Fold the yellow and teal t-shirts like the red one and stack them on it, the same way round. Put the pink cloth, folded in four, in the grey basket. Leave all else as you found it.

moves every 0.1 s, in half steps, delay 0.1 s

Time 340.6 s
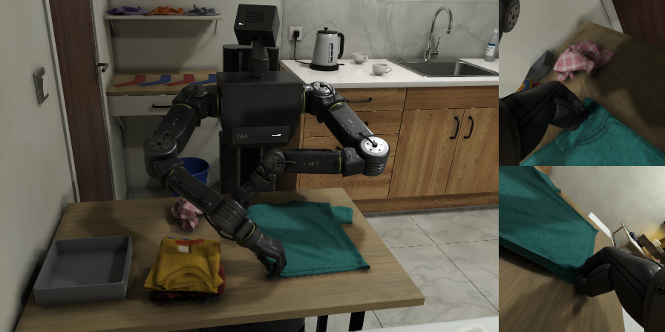C525 R518681481507600500599493507000t514540601i517550605m504548604r490544602l477545592e443625530 L499681547500600500596500529000t512460601i514451605m504452605r490456602l476455592e596632553

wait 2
R501498502 L501498502
R501496502 L501494502
R501490502501500502500 L503484501499500503500
R503486503 L503474503i503518492
R505480502499500504500 L506462504498502505500l500501500
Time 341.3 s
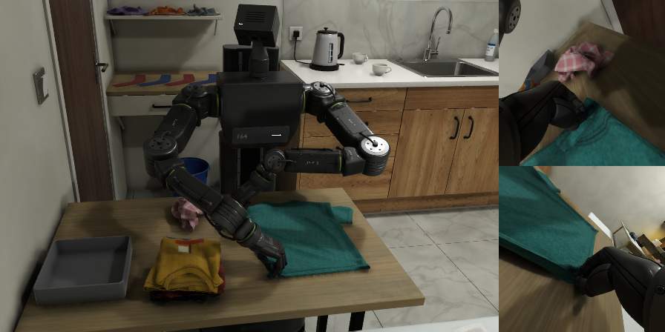C525 R518681481507600501600493507000t514540601i517550605m504548604r490544602l477545592e443624530 L499680547499600499596501529000t512460601i514450605m504452605r490457602l476455592e596632553

R506476504 L510454503498502507500
R508474504499500504500 L514450504499502509500
R512474504499500504500 L518448504497502510500
R517476505498500507500 L523448507496504512500
R521478505499500509500 L530450508495504515500
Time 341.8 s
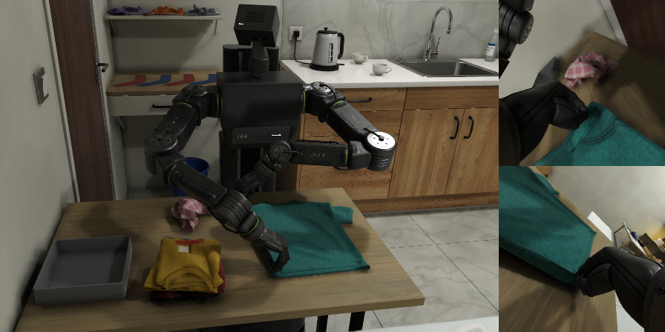C525 R520676481504600500600496507000t514540601i517550605m504548604r490544602l477545592e444622529 L501671547494600498596506528000t513460601i515450605m504452605r490457602l476456592e600628554

R523480507500500511500 L540452511495506517500
R528484507500500511500e533476491 L547456513496506518500
R530484507500500511500 L553460513496506518500
R532488506498500511500 L558468514496506518500
R532490506498502511500 L560478513496506518500
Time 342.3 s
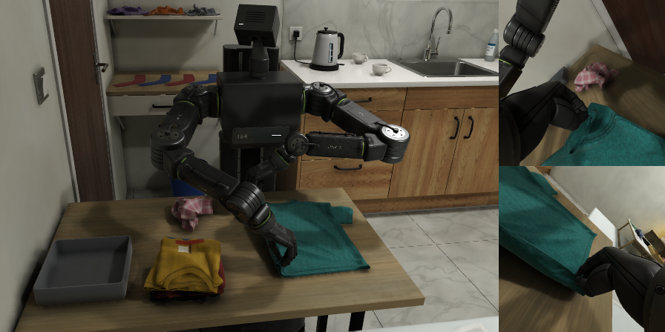C525 R525673482497600500600503507000t514540601i517550605m504548604r490544602l477545592e449618528 L509662549483598495595518524000t513460601i515450605m504452605r490457602l476456592e612624561

R530496507498502511500 L560488513495504517500e571484571
R528498507500502511500 L560500513497504516500
R526502508500502511500 L560508515497504516500
R526504508500502511500 L562516514497504516500
R526506508498502511500 L562520514497504516500
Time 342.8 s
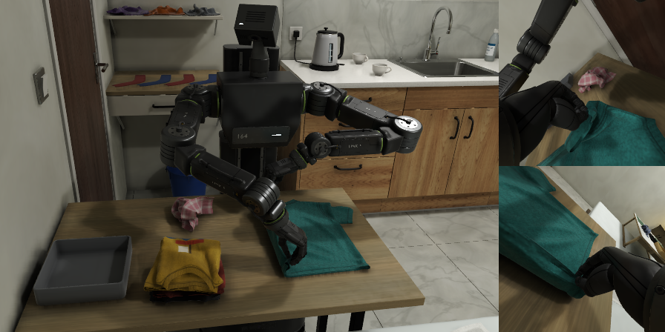C525 R530673483490599500599511506000t514540601i517550605m504548604r490544602l477545592e455615527 L521661551471596493593530520000t513460601i515450605m504452605r490457602l476456592e626622574

R523508507498502511500 L560524513497504516500
R521508505498502511500 L555526513497502516500m500508496
R519510506500502511500 L550530510497502516500
R517510505500502511500 L546532511496500514500
R515512505500502511500 L544538510496500512500
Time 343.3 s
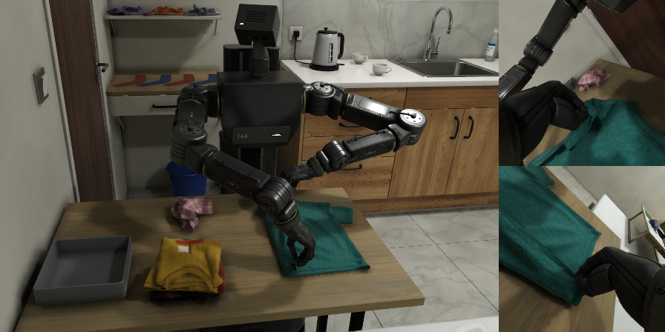C525 R535675483482598499598518504000t514540601i517550605m504548604r490544602l477545592e462614526 L532665553461592493590540518000t513460601i516451605m504452605r490457602l476456592e635621590

R515512505500502511500 L539542510498500511500i501518493
R512514504499504509500 L535546509497500510500
R510514505499504509500 L530546507497500510500
R508514504498504507500 L523542507498500507500i501518492m500508496
R506512504500502506500 L517538507498500507500t504478488r500501500
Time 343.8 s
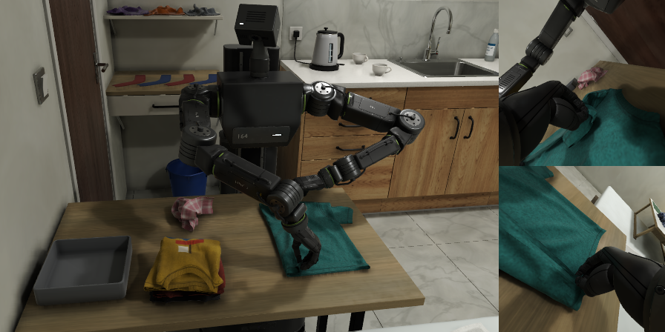C525 R537677484475597499597525503000t514540601i517550605m504548604r490544602l477545592e468615527 L539674555454588491586547517000t513460601i516451605m504453605r490457602l476456592e637625601

R503508503499502504500 L512528504m500508496
R501506502 L508520504i501518492l500501500
Lt504478487i501519492m501509496
hold
hold
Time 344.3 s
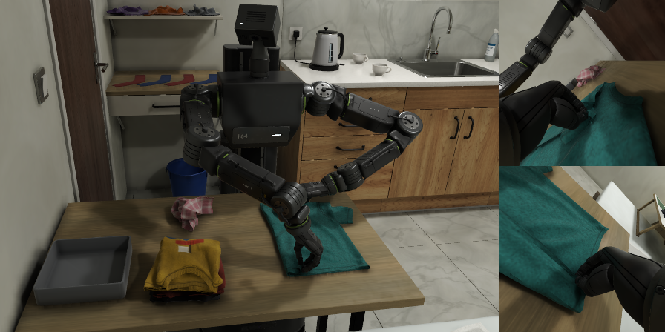C525 R538679484473596499596527501000t514540601i517550605m504548604r490544602l477545592e471615527 L542679555451587490585550517000t512460602i514451605m503453605r490458603l476456592e637628604

hold
hold
hold
R497498503 L496500501
hold
hold
R496498501
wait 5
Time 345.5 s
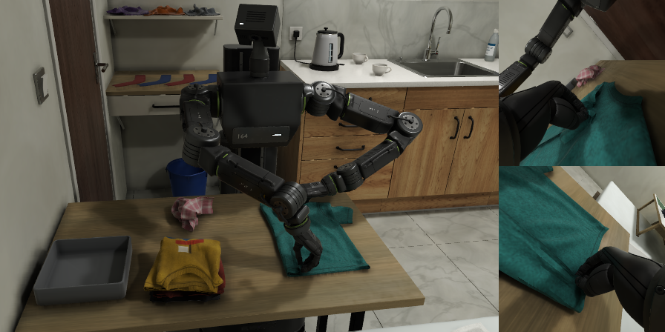C525 R538679484473596499596527501000t514540601i517550605m504548604r490544602l477545592e471615527 L541679555451587490585550517000t512460602i514451605m504453605r489458603l476457592e637628604

Lr500501500
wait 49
R501498502501500496500t503519490i499482493 L499498503502500493500t504479488m500508496
R501498504500500489500t501509496i500488496m500497499r500503500l500503500 L501498502502500487500t502488495i503514495m500505498r500497500l500497500
R503498503501500485500t500495502i501497499m500501500r500506500l500505500 L501498504504500480500t501504501i503504499m500498500r500492500l500493500e502472476
R503498503500500483500t500488504i502500500m500503501r500507500l500507500 L503498503505500477500t500510503i503500500m500497500r500491500l500494500
R505498502500500483500t499483503i501504499m500506500r500507500l500506500 L503496503505500477500t499516502i501495499m500492499r500489500l500492500
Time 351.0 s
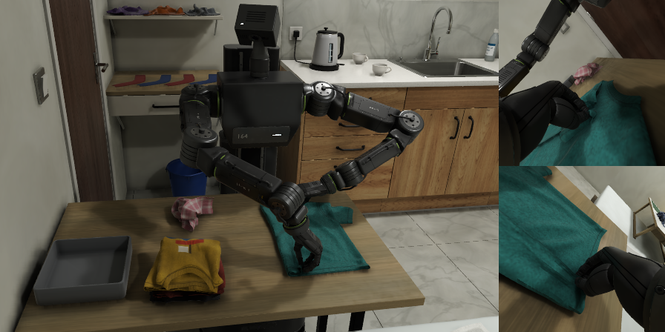C525 R539679484478597500597522502000t513538602i517550605m504549605r490548602l477548592e469616527 L542679555457590492588543517000t514462602i517451606m503452605r489454603l477452592e638626603

R505498502500500483500t499488502i501503500m500503500r500503500 L504496501504500475500t499511502i501497500m500497500r500497500l500497500
R506496504500500481500t500491500i501506500m500506500r500506500l500507500 L504498501504500475500t500509500i500493500m500494500r500495500l500494500
R503498503500500481500t500498500i500502500m500502500r500503500l500504500 L503498501503502473500t500502500i500498500m500498500r500498499
R503498503500500481500t500496500i500506500m500506500r500506500l500507500 L503498501505502473500t500506500i500493500m500493500r500493499l500493500
R503498503500500481500t500498500i500503500m500502500r500503500l500503500 L501498502505502471500t500502500i500498500m500498500r500497500l500496500e489484462
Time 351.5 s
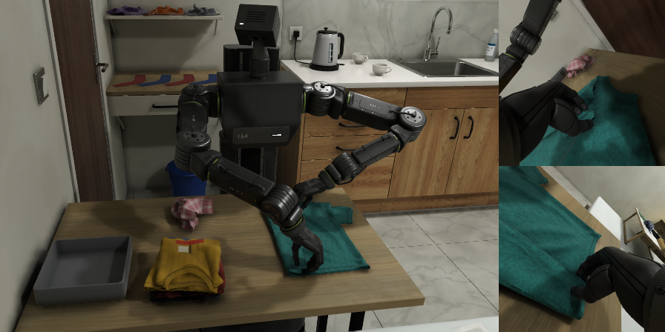C525 R540679485489599500599511502020t512523604i518555605m504555605r490555602l477557592e465618527 L544679556473596495594528518018t513476604i518446605m503445605r489445602l477444592e637622598

R503500503500500481500t500495500i500506500m500505500r500506500l500506500 L503498501507502470500t500507500i500493500m500493500r500493500l500492500
R505500502500500481500t500498500i500502500m500502500r500502500l500502500 L502498499504502469500t500502500i500498500m500498500r500498500l500497500
R507500502502500480500t500494500i500505500m500506500r500506500l500505500e487516505 L504498499506504468500t500507500i500493500m500493500r500493500l500493500
R507498502502500480500t500497500i500502500m500502500r500502500l500502500 L506498500504504469500t500502500i500498500m500499500r500498500l500498500
R514498504500500481500t500496500i500504500m500504500r500504500l500504500 L515498501505502471500t500506500i500494500m500495500r500495500l500495500
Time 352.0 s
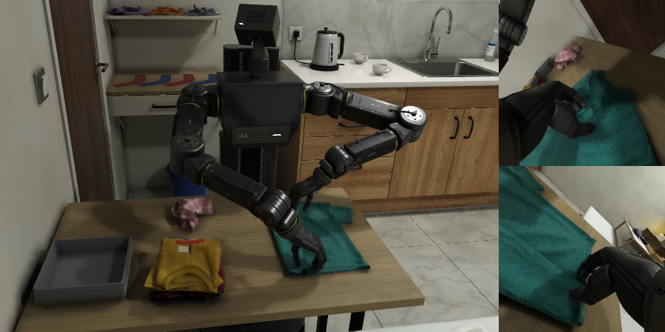C525 R542679485502600500600498502032t512518604i518561605m504562605r490562602l476563592e461622527 L545679555493600499598508516032t512483605i518438605m503438605r489438602l476436592e636619591

R521496505500500481500m500502500 L523500505503502473500t500502500i500499500m500499500r500499500l500499500
R530496507499500485500t500498500m500502500 L534500505503500478500t500504500i500496500m500496500r500496500l500496500
R534498507500500487500 L541500507502500482500
R536498506 L543498508502500489500r500498500
R535498505 L545498508
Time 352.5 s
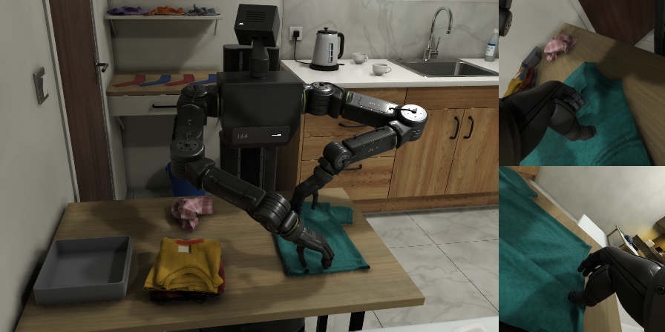C525 R547679485513599500599487502037t512515604i518564605m504564605r490565602l476566592e461625528 L551679556508600501598492516041t512487604i518434605m503434605r489433602l476431592e635617589

R530494507 L541496507500500500500
R523492507500502500500 L535492505499500504500
R516482509500504500500 L530482502498500507500
R511472513 L525472500498500511500
R505460515499506498500 L522462497498500513500
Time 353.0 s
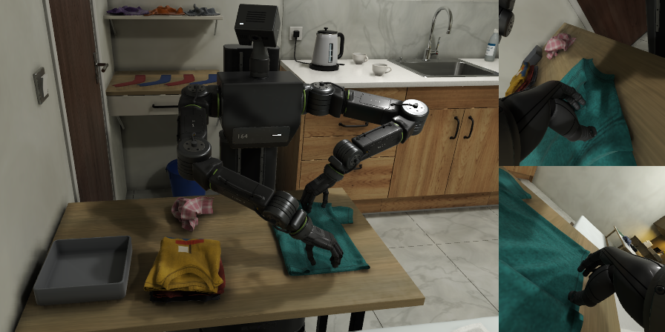C525 R553677486514599500599486501038t512515604i518564605m504564605r490565602l476566592e466625528 L559677557507600501599493516042t512488604i518433605m503433605r489433602l477431592e638615597

R502452518e484466491 L520454497498500513500
R497454516499506498500 L525454498498500511500
R491458512499508498500 L530456502497498510500i500501500l500501500
R489462510501508497500 L537460502499496509500
R487466511501508496500 L540464501499496509500t500499500m500501500r500501500
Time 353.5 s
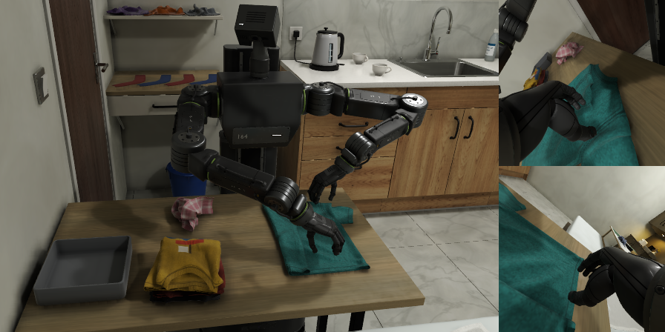C525 R553669489514599499599485497038t512515604i518564605m504564605r490565602l476566592e462619527 L564669556499600499599501516042t512488604i518433605m503433605r489433602l477431592e641612606

R484466514501508496500 L541466496499496509500
R483470519499508496500 L540466493499496509500m501500500
R481470524499508496500 L540468488498496507500m500501500
R479470526499508496500 L540468486498496507500t500499500m500500501l500501500
R478472529501508496500 L539470484498496507500i500501500m500501500
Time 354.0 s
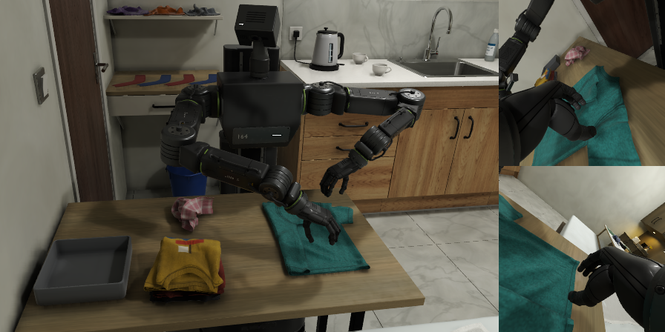C525 R551663492517599498598483491038t512515604i518564605m504564605r490565602l476566592e455615526 L572663555493600498598508519041t512487605i518434605m504434605r489434602l477432592e642610615

R477472531501508496500 L538470481499496509500r500501500
R476474534501508497500 L536472477499494509500
R475472538501508497500 L536472475499494509500t500499500
R474476541501510497500e462462507 L535474473498496507500i500501500m500501500
R475474543501510496500e465460508 L536474469498496507500m499500500r500501500l500501500
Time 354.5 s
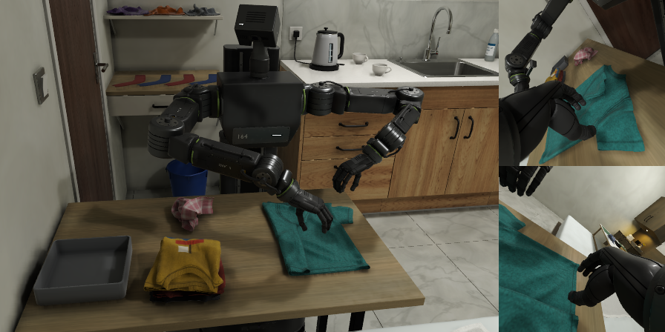C525 R546658498519598497597481485038t512515604i518564605m504564605r490565602l476566592e447609527 L579657550487599497597514522039t513486605i518435605m504435605r489435602l477433592e642609619

R473476545501508496500 L536474462498496507500t500495500i500503500m500501500e500496487
R469478551501508497500e460464512 L535476456498494507500t500499500i500501500e501496478
R465476565499508498500 L538476438498492505500e499492462
R461478581500508500500 L539478419497492503500m500501500r500501500l500501500e497496444
R456478594500508500500 L543476398499490503500e495498424
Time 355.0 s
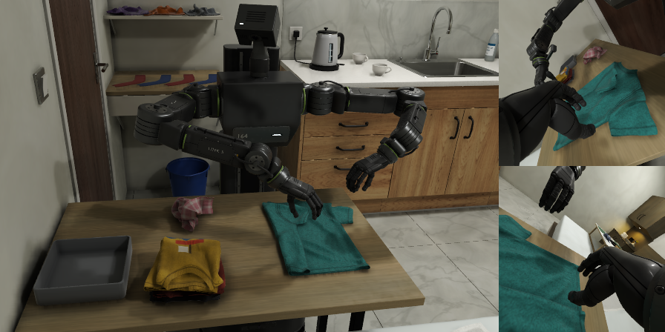C525 R541654507521598495596479479038t512515604i518564605m504564605r490565602l476566592e439601529 L587653541482598496595518525036t513484605i518437605m504436605r489435602l477434592e642608617

R455478602502508499500 L542478384499490503500i500501500m500499500e487496409
R460482605502508499500 L540482378499490503500m500501500
R466486603502508499500 L531486377497492503500t500499500m500500501r500501500l500501500
R482492595501502502500 L520496381496494501500m500501500
R498496585501496504500 L507506385
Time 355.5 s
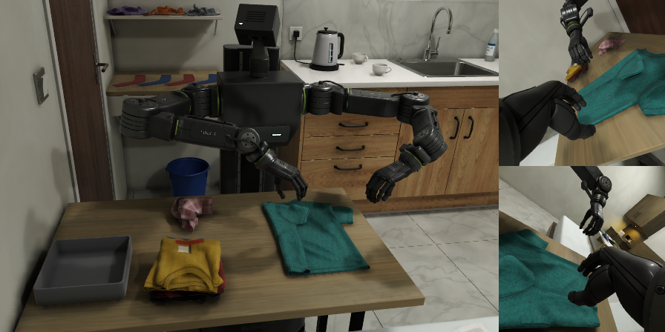C525 R534650527520598494594479474038t512515604i518564605m504564605r490565602l476566592e429598533 L595649518480598494593521531035t513485605i518437605m503436606r489437602l477435592e639608600

R518500576501492504500 L491518395m500501500
R532502567501490504500 L479528404t500499500i500501500l500501500
R539504556501490504500 L474532418499498498500m500501500
R538504548501492504500 L473530433r500501500
R531504534501494502500 L475524452
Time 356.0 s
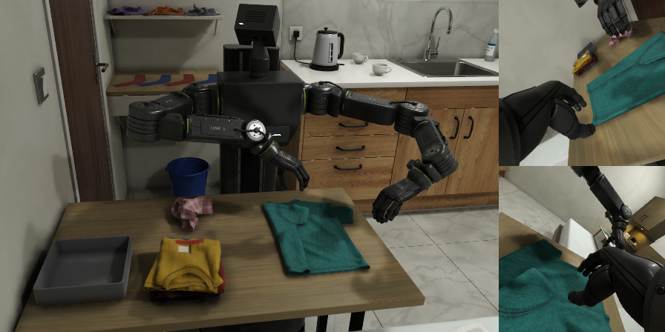C525 R538651540518598495596481479038t512515604i518564605m504564605r490565602l476566592e434600531 L593653499480598493592521531033t513483605i518438605m503438605r489437602l477436592e632611581

R521504524501496502500 L481518469
L488510483
R505500509
hold
hold
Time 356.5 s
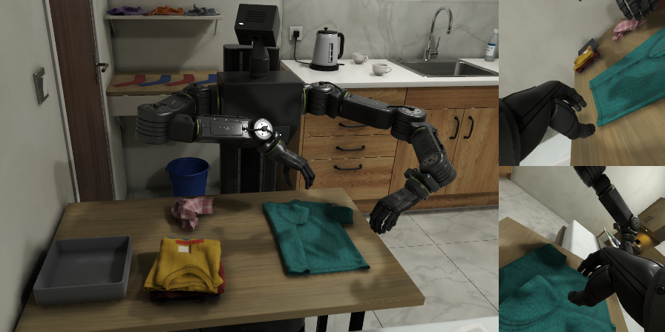C525 R542651544517598496597483481038t512515604i518564605m504564605r490565602l476566592e440601529 L590656493480598493592521532033t513483605i518438605m503438605r489438602l477436592e627613574

hold
R503500503t501501500r500499500l500499500 L496498501
R508500506i500499500m500499500 L496500501t500499500i500501500e497496497
R520502510500498500500 L494502500499502498500m500501500e495492491
R532504514501498502500i499500500m500501500 L494506500r500501500l500501500e494496489
R547508520501498504500i500499500m500499500 L491512499501502496500
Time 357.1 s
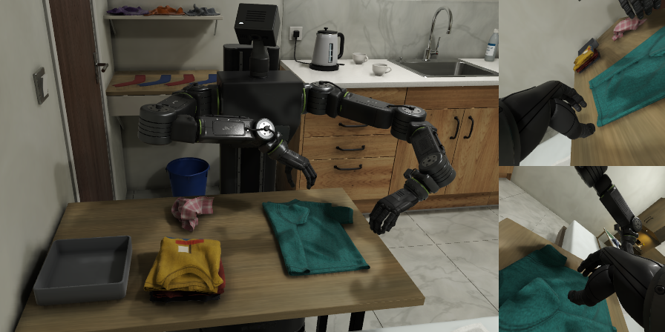C525 R544652544517599496597483481036t513515604i518564605m504564605r490564602l476565592e442601529 L590657493481598493593521531032t513483605i518439605m503438605r489438602l477436592e627612574

R560510521501498504500i499500500m500501500r500499500e574502487 L489516500501502496500t500499500
R571518526501498504500t500505500i500498500m500499500e587504489 L489520498502504495500m500501500
R576524529499498504500t500501500i500499500m500498500l501499500e592512491 L487524498502504495500m499500500r500501500l500501500
R576528529499498504500t500504500i500498500m500499500e599518497 L487526498502504495500i500501500m500501500
R576532529499496504500t500499500i500499500m500498500r500499500l500499500 L485528499502504495500l500501500
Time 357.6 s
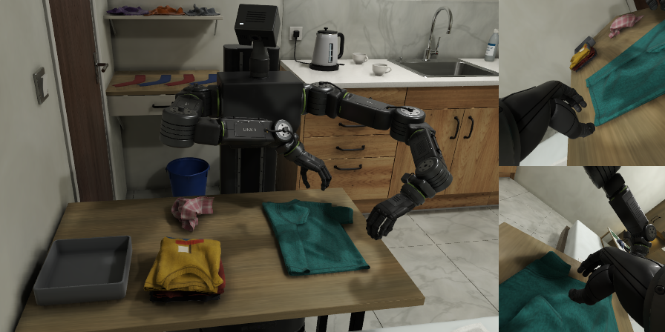C525 R556655549513599497597486482033t513518604i517562605m504563605r490563602l477565592e456602526 L588661492483598495594518530030t513482605i518439605m503439605r490439602l477437592e626612572

R573534527499496504500l500499500 L484530497502504493500t500495499i500503500m500501500
R571538528502498506500t500499500m500501500l500499500 L484532497500506494500t500499500i500501500r500501500l500501500
R571542526501498508500m500499500 L484534497500506494500m500501500
R572548526501500510500m499500500r500499500l500499500e587540518 L484536497502506493500m501500500
R569556522502500512500t500505499i500498500m500498500e580566523 L484538497502504493500m500501500
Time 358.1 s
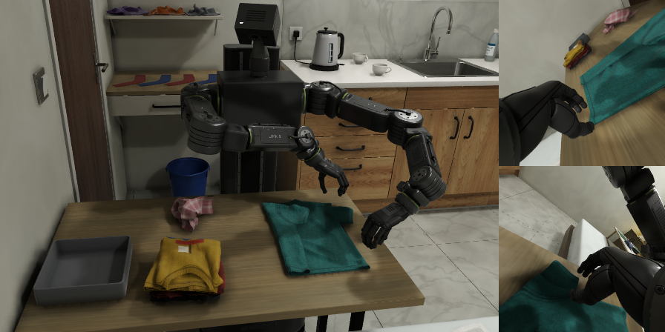C525 R571662553509600499598491484032t513517604i517561605m504562605r490562602l477564592e474606527 L586667492487599496595514527027t513480604i518441605m503440605r490440602l477438592e623614569

R563562523502500512500t500501500i500499500m500499500e571586528 L486540496502504493500t500499500i500501500l500501500
R549564519501500510500e555594530 L486542496502504493500
R534564513501500508500e537586527 L489544500
R520560510t500499500e522584526 L492544501500502494500
R511552507e508578523 L494540502
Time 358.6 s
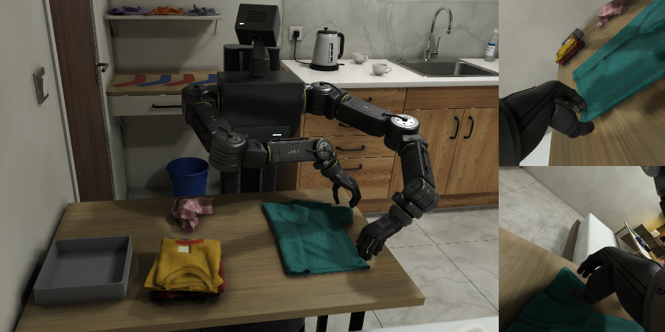C525 R582675557501600500599499484030t513519604i517560605m503561605r490561602l477563592e488620532 L584676491491600498597509524026t513480605i518442605m503441605r490440602l477439592e620617566

R504540505e500564519 L496530501501500496500
R501526504e499548515 L496522501
R499516503e497530510
Re500518506
Ri500501500
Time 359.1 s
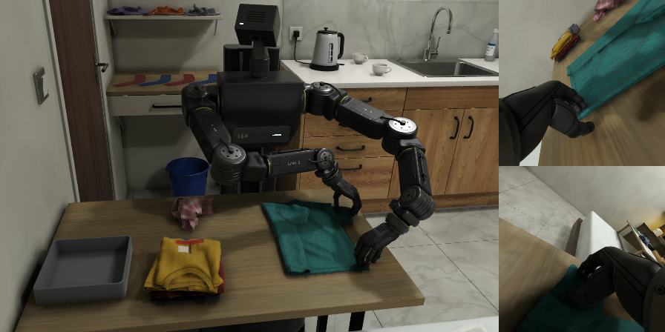C525 R583681557500600500599500484030t513518604i517560605m503561605r490561602l477563592e489632536 L583681491493600498597507524026t513480605i518442605m503441605r490440602l477439592e618620565

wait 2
Rm500501501 Lt500501500
Rt500501501i500499501m500499501r500498500l500498500 Lt499500500r500502500l500502500
R496502501t501507499i500497500m500499500r500495500l500494500 L496500501t500495499i500503500m500501500r500507500l500506500
R494502502t501517496i500492499m500496499r500495500e495514504 Lt501490498i500505499m500503499r500506500
Rt503528491i500486496m500492498r500495500l500495500e494522506 L494498500t502483495i500509498m500505499
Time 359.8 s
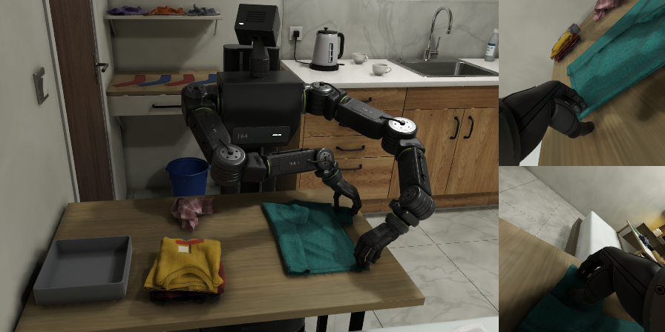C525 R583681557501600500599499484029t513519605i517559605m503560605r490559602l477561592e489633536 L583681491493600498597507524025t512479604i518442605m503441605r490443602l476441592e618620565

R492502503t503525490i500486496m500491498r500496500l500497500e492526507 L494498500t501484495i500509497r500503500l500503500
R491500503t502516493i500490497m500493498r500496500l500496500e492526507 Lt501484494i499509497m500505499
R491500503t501508497m500495499r500496500l500496500e492524507 L494498502t499510504i500497502m500500501r500499500l501500500
R492500501t500506498m500497500r500496500l500496500e494518506 L494498500t499507503i500497501r500502500l500502500
R492500501m500497500l500497500 L494498500t500497500i500503500m500502500r500503500l500503500
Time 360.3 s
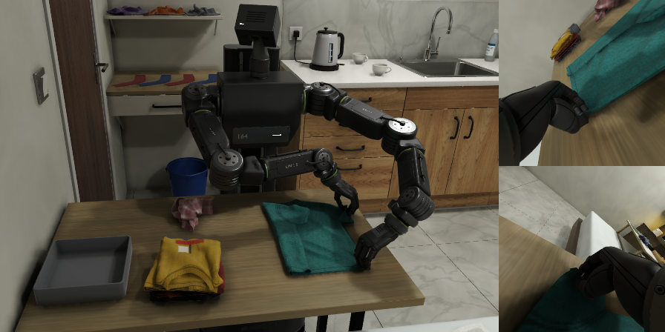C525 R582681558501600500599499484000t514539599i518551604m503551603r490552602l477554592e487637537 L583681491493600498597507524002t514463601i517451604m503447604r490448602l477446592e618620565

R492500501i499491498m500497500r500497500l500497500 L494498500t502482492i500511496m500506498r500505500l500504500
R492500503t500508497i499490497m500496499 L494498500t502486495i500508498r500503500
R492500503t501509496i499489497r500498500l500498500 L494498500t499508503i500496501m500499501r500499500l500499500
R492502503t502514493i500487495m501495498r500498500 L494498500t500500501i499501500m500500501r500501500l500501500
R492502503t502516492i500485495m501494498l500498500 L494498502t501489496i499507498m501503500r500502500l500502500
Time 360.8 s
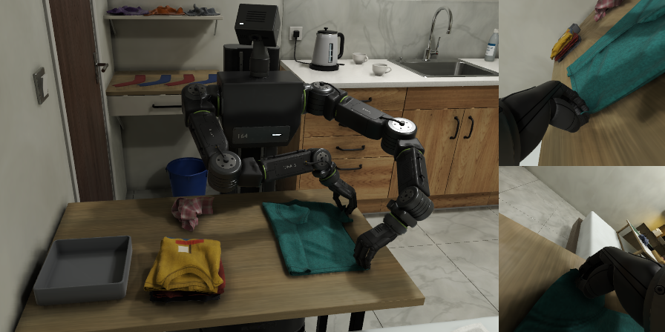C525 R581681558501600500599499484000t514539600i517551604m503550604r490548602l476550592e486639537 L582681490493600498597507524000t514464602i518451604m503450604r490451602l477450592e618620565

R492502503 L494498502t503479490i499512496m501506498
Rr500499500 L494498502t502482491r500502500l500503500
R494502502t501514493i499486495r500498500l501499500 Lt502485493i500509497r500502500
Rt501512494i499487495m500495498l501499500 Lt501488495i500508498m500503499
Rt502517491i499484494m500493498 Lt503480490i500513495m500506498
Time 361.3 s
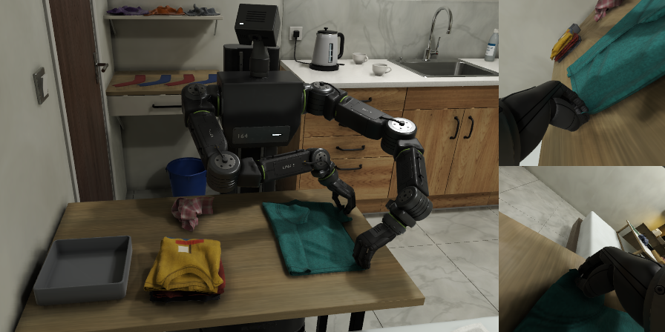C525 R580681558501600500599499484000t514539600i518551605m504549604r490546603l477548592e485639537 L581681490493600498597507524000t513463602i517452604m504451604r490454602l477453592e618620564

Rt502519490i499483493m500493497l500499500 Lt503476487i500515494m500507497r500501500l500501500
Rm500493497 Lt503475486i500515493m500507497r500501500
Rt502520489i500482493m500493497r500499500l500499500 Li498516493m500507497l500501500
Lr500501500l500501500
Rm501492497 Lr500501500
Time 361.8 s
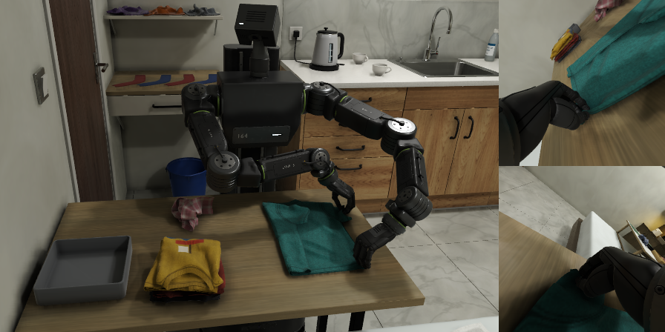C525 R580681558501600500599499484000t514540601i517551605m503548605r490545603l477546592e485639537 L581681490493600498597507524000t513461602i516451605m503455603r490456602l477454592e618620564

Ri499481493l500499500 Li503518493
Rr500499500 Lr500501500l500501500
Rt503521488i500481492m500492496 Li501519492
Rl500499500 Lt501479488i495518492m500504499r500501500
Ri501480492m500492496r500499499 Ll500501500
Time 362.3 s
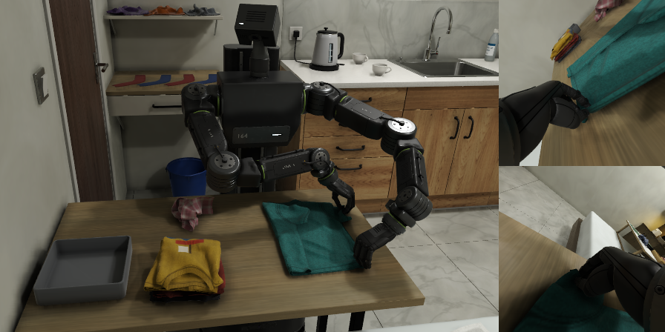C525 R580681558501600500599499484000t515540601i519550606m504547605r490544603l477545592e485639537 L581681490493600498597507524000t516458601i525452605m503457602r490457602l477455592e618620564

Ri495483492 Lr500501500
Ri494484493 Lt500480488i491517493r500501500l500501500
hold
Lm501503498r500501500
Rr500499500 Lt500480488l500501500
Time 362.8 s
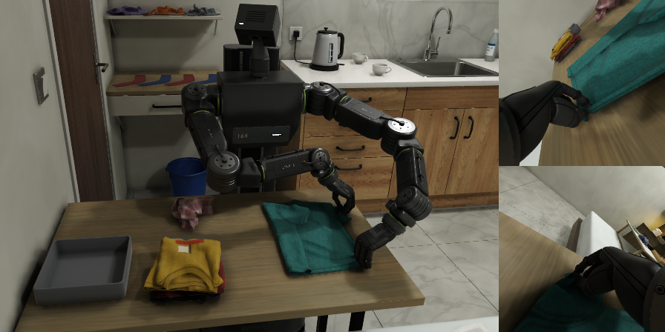C525 R580681558501600500599499484000t514541601i524547605m503548605r490543602l477545592e485639537 L581681490493600498597507524000t517457601i526452606m503458603r490458602l477456592e618620564

Rl500499500 Lm501504498
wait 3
R498498501 L498498501
R498494501 L498496501
R496484501499498498500 L496490501499500498500
R494474502499498496500 L496486501t500479487
R492462503498496494500 L494480502501500496500
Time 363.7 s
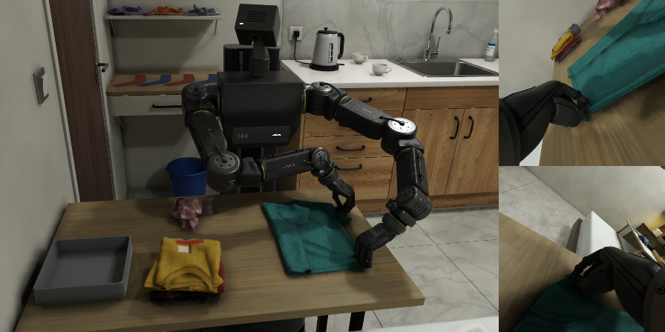C525 R580680558501600500599499485000t514541600i524546605m503548605r490542602l477544592e485638537 L581681490493600498597507524000t517457601i526452606m504457603r490459602l477457592e618620564

R490456501499496492500 L492478503r500501500
R487452500499496490500 L489478504502500495500i490518492
R483452500499494490500 L486478503502500493500
R474454498498494488500 L483480500501500491500
R465456497499494485500 L480482498501500491500
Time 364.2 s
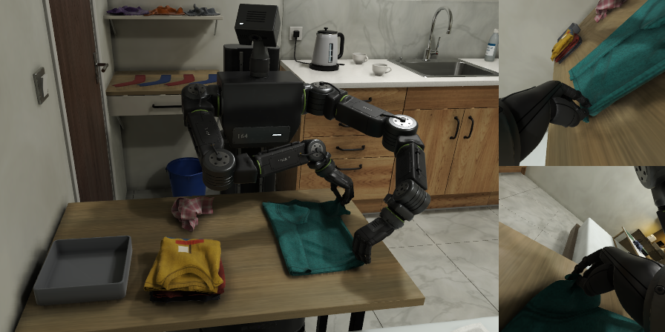C525 R578672558507600499599493487000t514541600i524546605m503548605r490542602l477544592e482636535 L580677490497600499597504524000t516456601i525452606m504457603r490460602l477457592e618617564

R454460495499494485500 L476484498503500490500
R445466494499492485500 L474486498503500490500
R438472492499492485500 L471488497502500489500
R436478493499492485500 L470492498502500489500
R434486493499492485500 L470494498502500487500
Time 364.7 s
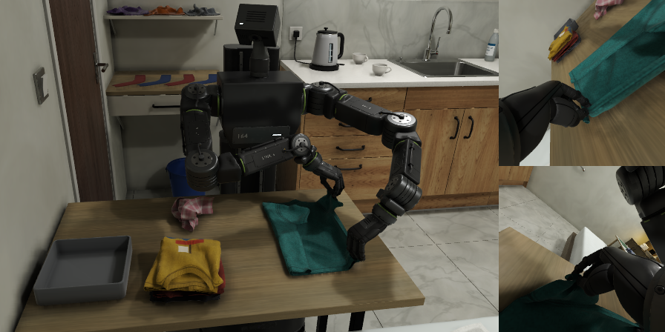C525 R569665556517599499598483492000t514541600i524546605m503548605r490542602l477544592e471635532 L575674489503600501597497524000t516456601i525452606m504457603r490460602l477457592e616615562

R436494493499494484500e413506501 L470498498504500486500e478482478
R436504493499494484500 L470500498504498486500
R436512493499496484500 L469502496504498486500
R436518493500496483500 L469506496504498486500
R440522493500496483500 L471506497504498486500
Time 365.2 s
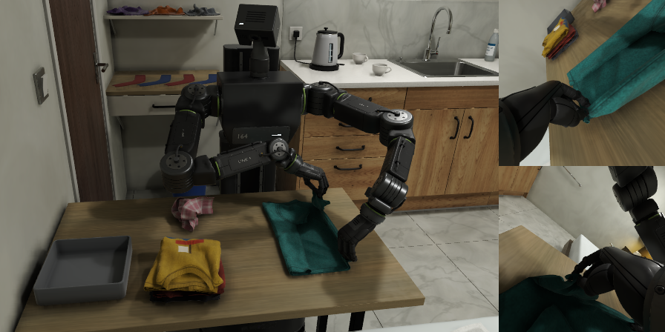C525 R557665554527596498596473496000t514541600i524546605m503548605r490542602l477544592e454637532 L570674489512599503596487525000t516456601i525452606m504457603r490460602l477457592e613611559

R445526494500496483500 L474510498504496486500
R451530494499498485500 L476512498504496486500
R458536495500498487500 L478514499502496487500
R465540495500498487500 L483514500502496487500
R471540497500500489500 L487512498502496489500
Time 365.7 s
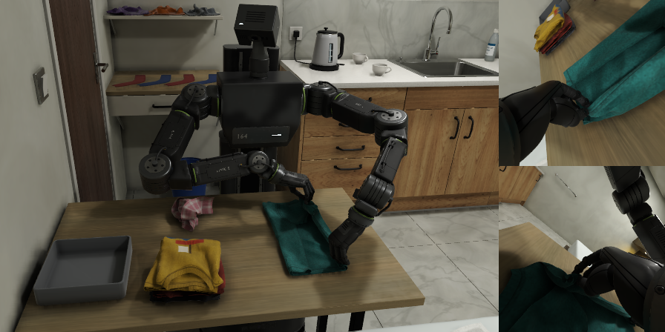C525 R548670553537593499593463498000t514541600i524546605m503548605r490542602l477544592e438642538 L566677488521598506594478527000t516456601i525452606m504457603r490460602l477457592e608610555

R478536497499500492500m501491496 L489512500
R485528499 L492510501502498493500l500501500
R491518499499500496500
R494510500
hold
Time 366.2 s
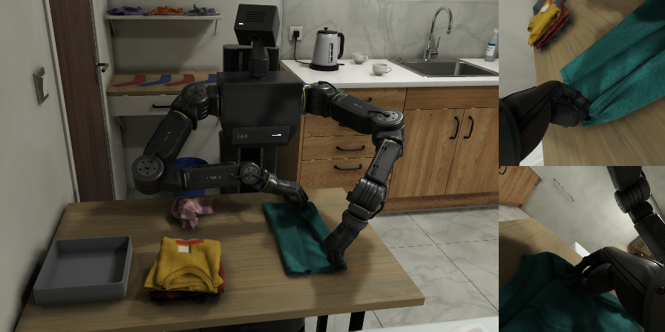C525 R544676552542591499591458498000t514541600i524546605m504548605r490542602l477544592e431645543 L564679488526596508592473528000t516456601i525452606m504457603r490460602l477458592e605610553

hold
hold
R501500502
hold
R503500501
R503500501 L501500502
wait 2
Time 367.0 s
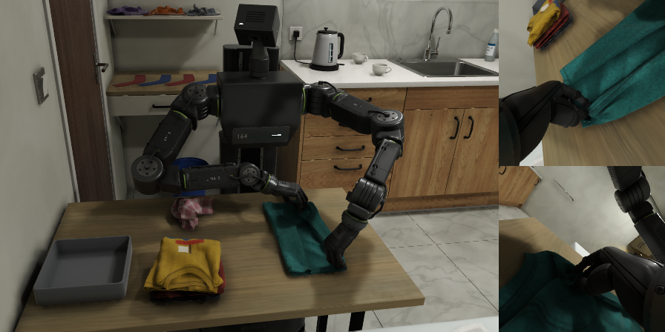C525 R544677552542591499591458498000t514541600i524546605m504548605r490542602l477544592e431645543 L564679488526596507592473528000t516456601i525452606m504457603r490460602l477458592e604610553

L501498502
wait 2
R497500503500500506500t502517491i493488495m500491496l500501500 L499498503499500504500t500482489i491517492m500504498r500499500l500499500
R494500502500500511500t501506498i493494498m500496498r500504500l500504500 L499498503497500510500t498494497i492512496m500501500r500496500l500497500
R492498501501500516500t500491503i494501500m499501499r500507500l500508500 L497498503496500514500t497511502i494502498m500494501r500494500l500493500
R492498501500500519500t500487504i497502500m500501500r500507500l500506500 L497498503495498517500t498514504i497503499m500495502r500494500
